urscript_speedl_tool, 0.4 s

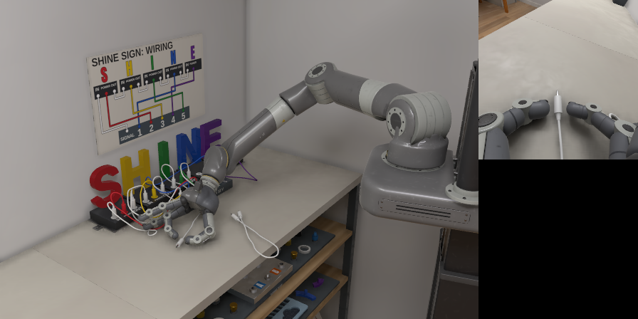R -170 792 1265, -39 56 -73, -92 -17 36, 23, tips 0 -24 158, 30 125 157, 0 22 160, -30 125 157. Base. Camera 804, 0 40 92, 100 1 0

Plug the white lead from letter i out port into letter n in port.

speedl(in_tool([0.000, -0.001, 0.000, 0.00, 0.00, -0.01]), a=5)
rq_move(233)
set_thumb([0.000, 0.012, -0.002])
set_index([0.000, 0.000, 0.000])
set_middle([0.000, -0.013, -0.001])
set_ring([0.000, 0.000, 0.000])
set_base([0.000, 0.000, 0.000])
